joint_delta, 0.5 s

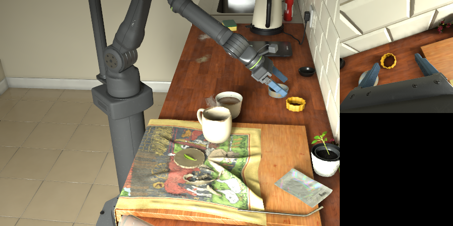R joints -20 34 84 -131 -21 -61, 665 303 114, 58 50 -65, 66 -75 0, 98. Camera 1564 -779 849, -71 47 -52, 58 81 -6

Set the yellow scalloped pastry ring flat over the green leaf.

R457560478587528414500
